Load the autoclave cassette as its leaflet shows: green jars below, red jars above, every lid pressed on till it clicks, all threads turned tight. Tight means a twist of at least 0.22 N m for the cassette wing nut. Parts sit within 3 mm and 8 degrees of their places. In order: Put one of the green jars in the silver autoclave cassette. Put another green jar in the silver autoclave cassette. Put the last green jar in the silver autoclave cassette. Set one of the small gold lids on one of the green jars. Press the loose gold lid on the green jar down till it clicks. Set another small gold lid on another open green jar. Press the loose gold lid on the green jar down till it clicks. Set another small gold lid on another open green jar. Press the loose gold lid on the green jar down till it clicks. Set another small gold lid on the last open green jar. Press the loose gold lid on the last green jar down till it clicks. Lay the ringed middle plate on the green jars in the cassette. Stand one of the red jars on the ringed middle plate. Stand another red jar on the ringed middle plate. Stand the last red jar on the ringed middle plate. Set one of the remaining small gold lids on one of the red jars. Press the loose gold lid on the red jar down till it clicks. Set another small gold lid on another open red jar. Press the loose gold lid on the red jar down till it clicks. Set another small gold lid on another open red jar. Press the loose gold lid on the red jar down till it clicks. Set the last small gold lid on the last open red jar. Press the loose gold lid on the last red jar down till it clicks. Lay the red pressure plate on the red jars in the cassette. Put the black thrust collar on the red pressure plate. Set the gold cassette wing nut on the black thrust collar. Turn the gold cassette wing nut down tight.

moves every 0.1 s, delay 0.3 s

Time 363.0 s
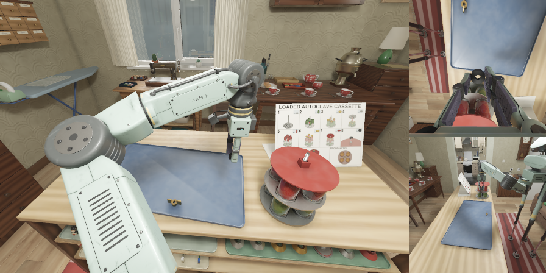C535 R530585352500600500504500600028e452545312

R560478491
R559480491e554497517
R559482492e556502516
R554487493e553499510
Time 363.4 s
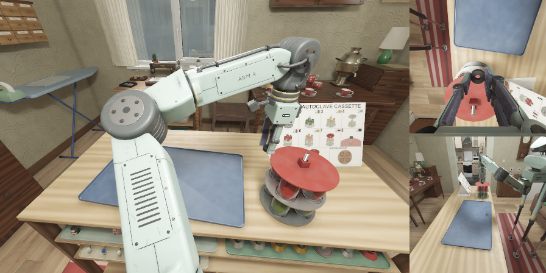C535 R556574348499600500504500600028e474538320

R541491495
R527494497
R513497499
R504500500
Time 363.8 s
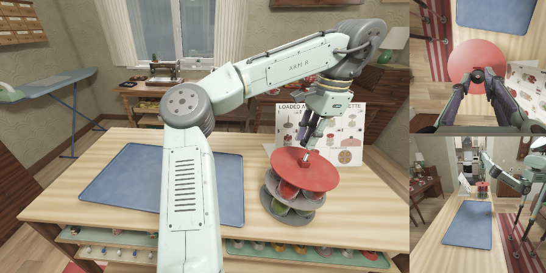C535 R578568345499600500504500600028e496538324

hold
hold
R494508500
R489516500
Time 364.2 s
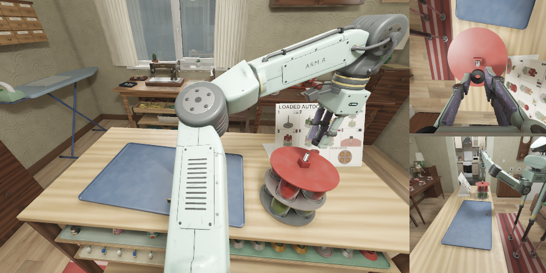C535 R582567345500600500504500600028e500538324

R491518501
R496516500e493505502
R500513499e496502501
R500509500
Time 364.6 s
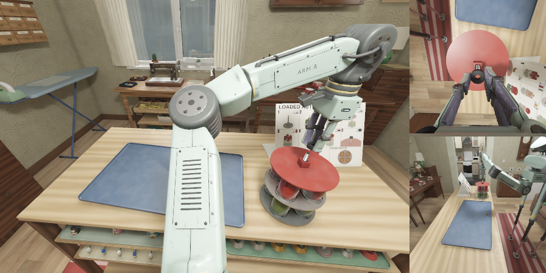C535 R579572345500600500504500600028e496540325

R500506500
R500504500
R500502500
hold
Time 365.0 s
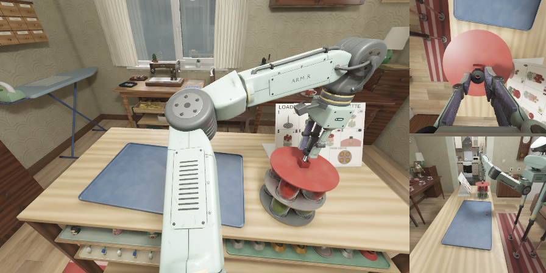C535 R579577345500600500504500600028e494542326

hold
R500505500
R500510500
R500512500
R500510500
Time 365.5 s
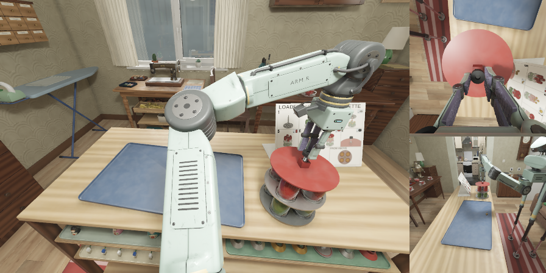C535 R579577345500600500504500600028e494542326

R500508500
R500505500
hold
R500501500
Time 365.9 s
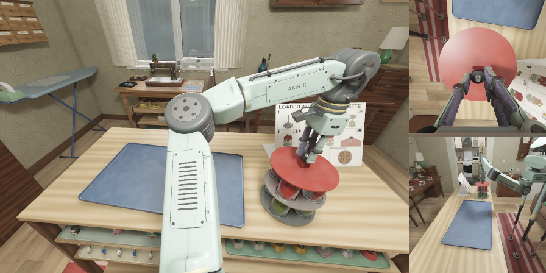C535 R579582345500600500504500600028e493544327

hold
hold
R500501500500500500514
hold
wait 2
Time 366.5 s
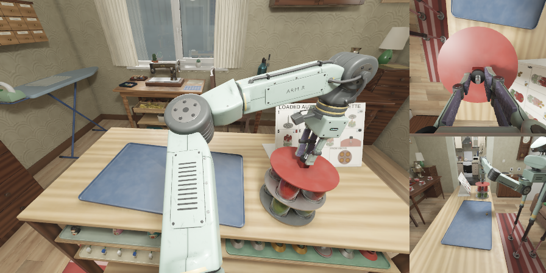C535 R579583345500600500504500600028e493545328

hold
hold
hold
hold
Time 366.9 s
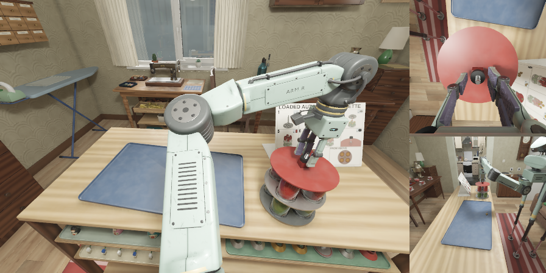C535 R579583345500600500504500600042e493545328

R500485500
R499471500e505485493
R496464499e504482491
R489466499500500500492e498484491
R475477500
R460488500
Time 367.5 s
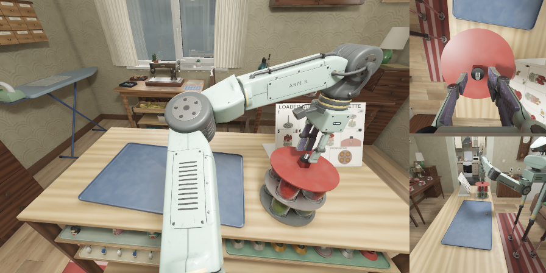C535 R578575345500600500504500600042e494540325

R449502499500501500500e453505493
R443511498e447509490
R443519498499502501500e446516489
R444525499499502501500e448522488
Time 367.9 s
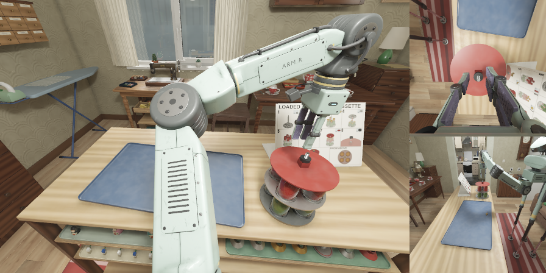C535 R565566344501600500504500600034e481539322

R445531500499502501500e449526486
R444534500499502501500e450526481
R446534500499502501500e452515471
R447535499500502500500e455516468
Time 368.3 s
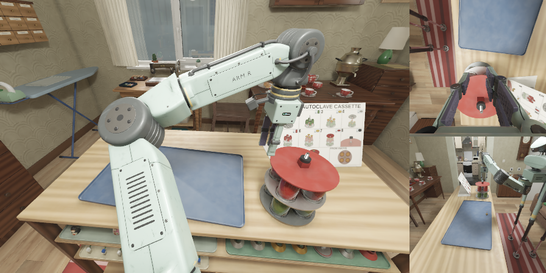C535 R541575344500600501506499600034e457548316

R448537499500502500500e457512463
R449538499499502500500e462511462
R449537498500502501500e466519464
R450537497500502501500e469528467
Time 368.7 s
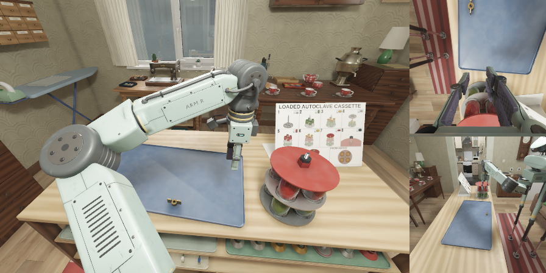C535 R517591343501600500509500600034e437555302

R450539498500502500500e472531466
R451538498e476529465
R453537497500501501500e480526466
R459533497e485522470
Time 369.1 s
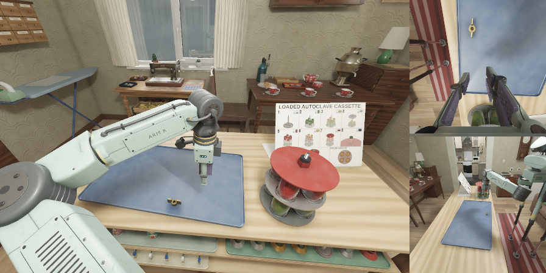C535 R495607342500600500512500599034e423566287

R468526498e490516477
R478517499
R489508500
hold
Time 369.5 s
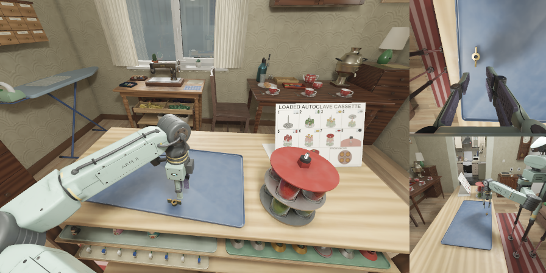C535 R476623341500600500514500599034e416576274

R500500500
hold
R500501500
R500509500500502500500
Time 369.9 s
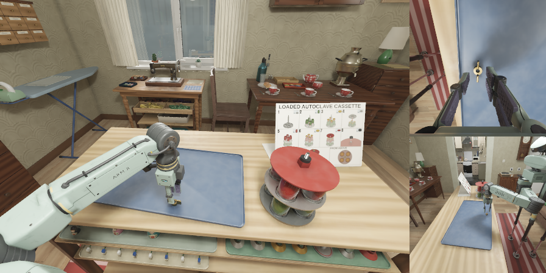C535 R472626341500600500514500599034e415577272

R500517500500504500500
R499520500
R500518500
R500513500
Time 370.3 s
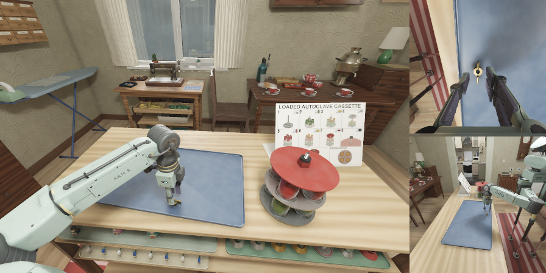C535 R472629341500600500517500599034e415579272

R500508500
R500504500
hold
hold
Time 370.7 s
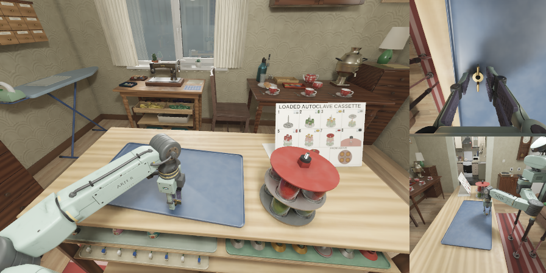C535 R472635341500600500517500599034e415583271

R500500500500500500466
hold
hold
hold
hold
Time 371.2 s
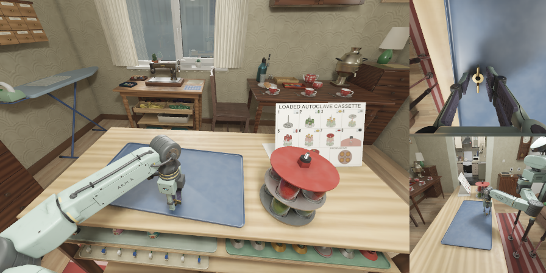C535 R472636341500600500517500599030e415583271

hold
hold
hold
R500485500e500490500
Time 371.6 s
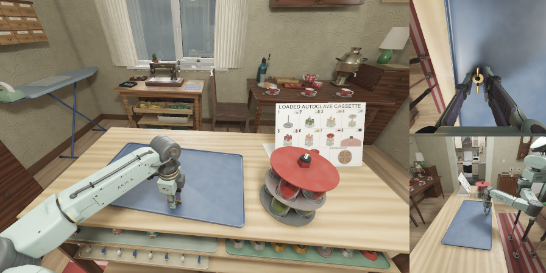C535 R472636341500600500517500599020e415583271

R502470501e501480502
R509461501
R520459502
R533460503e512474526
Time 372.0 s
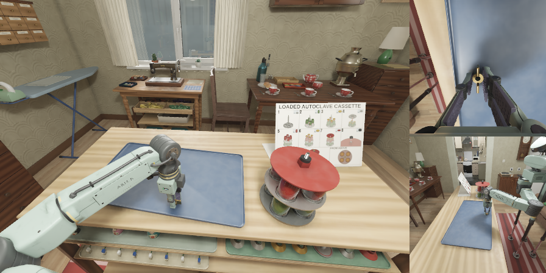C535 R472632341500600500517500599020e415579272

R543460503e519455528
R550461504e524452530
R553464504e527465533
R556466504e531472536
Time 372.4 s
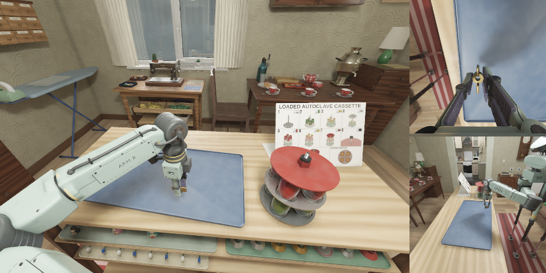C535 R483614342500600500517500599020e421565281

R556468504e533481538
R556469504
R558470504
R559472504e545477530
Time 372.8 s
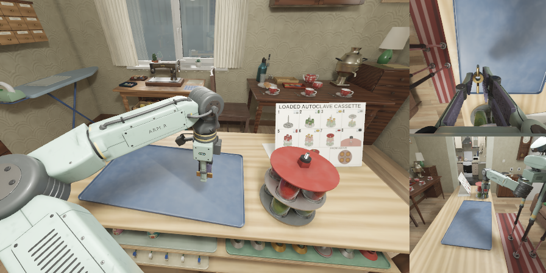C535 R506598344499600500517500599020e434552297

R560472503e548476526
R559473502e549485526
R558474502e551489524
R560476503501499499500e556497525
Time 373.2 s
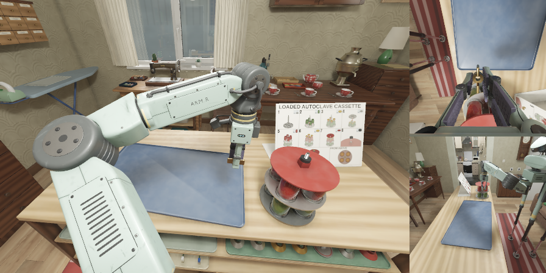C535 R532585346499600500517501599020e454542311

R560478502e558499522
R557481502e557495514
R553483502e554491507
R542487502e542493502
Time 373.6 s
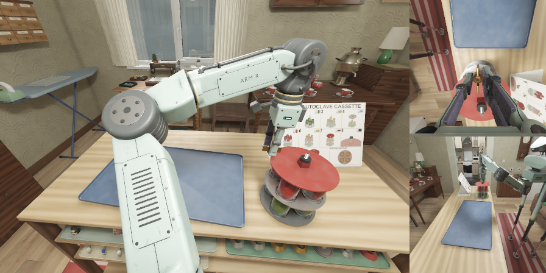C535 R558574347500600500516500599019e479540322

R526492501e527496500
R513497501e513498500
hold
hold
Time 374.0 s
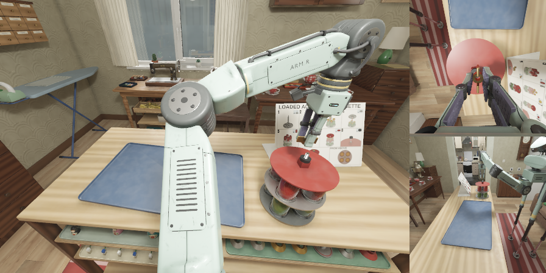C535 R578567347499600500516500599019e498537324

hold
hold
hold
R497507495
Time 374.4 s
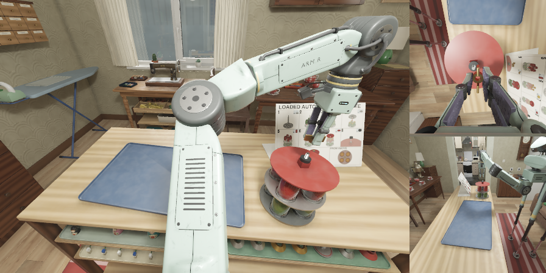C535 R580567347500600500516500599020e498537324

R494515491
R496518493
R499516497499500500500
R500513500
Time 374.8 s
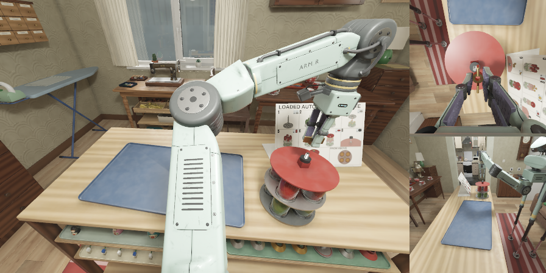C535 R579570345500600501516499599020e496538324

R500509500
R500506500e498500500
R500504500
hold
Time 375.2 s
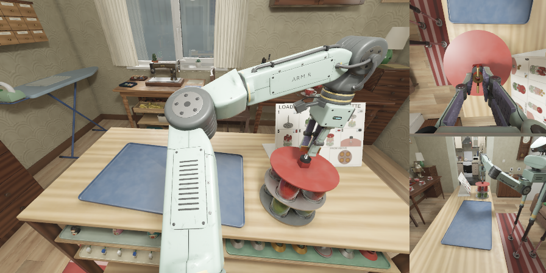C535 R579576345500600500516500599020e494541326

hold
hold
R500502500
R500505500
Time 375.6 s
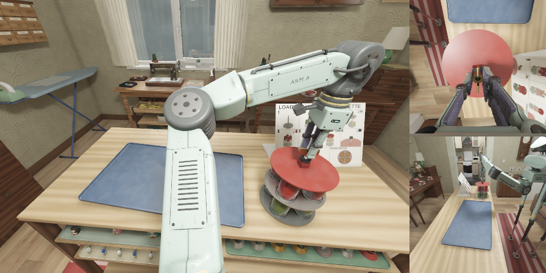C535 R579577345500600500516500599020e494541326

R500505500
R500504500
hold
hold
R500503500500519500500
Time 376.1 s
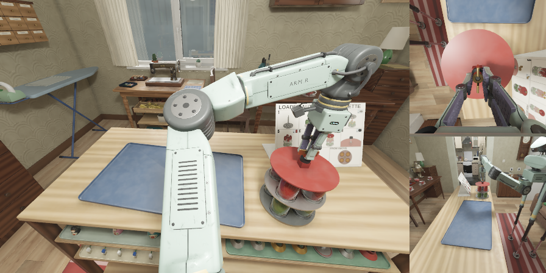C535 R579579345500600500516500599020e493541326

R500503500500539500500e502512506
R500503500500546500500
R500503500500544500500e502512506
R501503500500528500500
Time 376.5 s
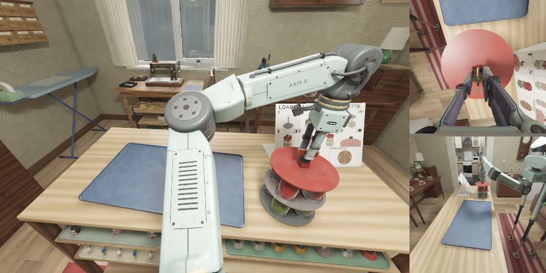C535 R579579345500600500543500590020e494544327

R501503500500511500500
hold
hold
R500503500500500500540
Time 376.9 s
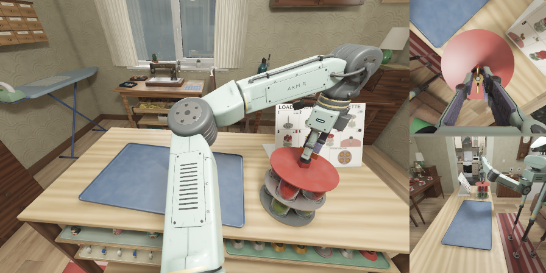C535 R579579345500600500576500565020e495547329

R500503500500500500540
R501503500500501500540
R501503500500501500540
R501503500500500500540
R500502500500500500540
R500500500500500500540
hold
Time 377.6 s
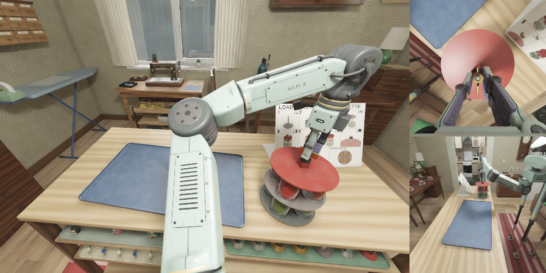C535 R579580345500600500576500565026e495547329

R500500500
hold
hold
hold
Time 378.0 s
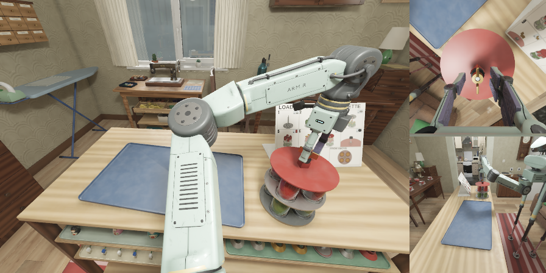C535 R579580345500600500576500565059e494547329

R502496501
R504489503
R504488507
R501494514500498500500
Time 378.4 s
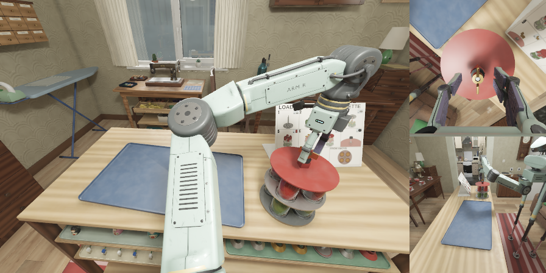C535 R579579345500600500576500565066e495547329

R500499519500497500500
R501501522500496500500e506499499
R506501521500495500500
R512500518501495500500
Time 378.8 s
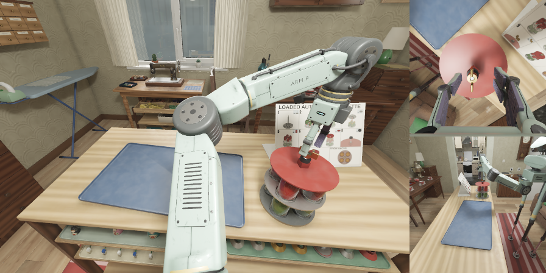C535 R580576350500600500574500567066e498547329

R517500511501496500500
R520500504501496500500
R519500496500495500500
R516500489500495500500
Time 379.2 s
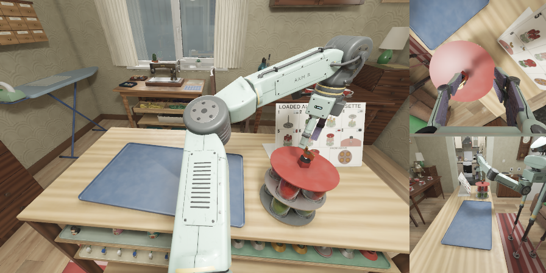C535 R584576358500600500570501572066e505546329

R511500483501495499500e502496498
R503500479501496499500e493495499
R494500480500495500500e486496499
R486500483499495500500
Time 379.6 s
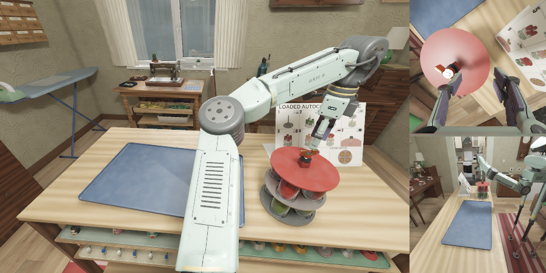C535 R591576354500600500564500576065e510545328

R481500489499495500500
R477500497500495500500
R478500505499496500500
R480500513499496500500
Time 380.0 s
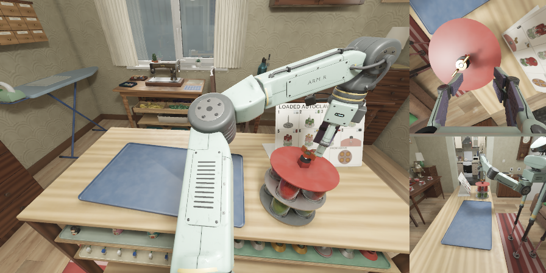C535 R586576347500600500559500581065e502544328

R486500519499495501500e492499499
R493501523500495501500e501498499
R502501522500496500500
R510501519500496500500
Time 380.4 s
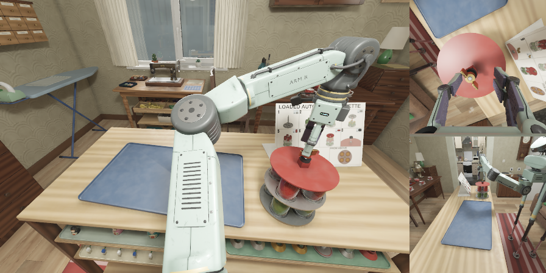C535 R578576351500600500553500585066e496545328

R517500514501495500500
R521500506501495500500
R521500497501496500500
R517500489501496500500
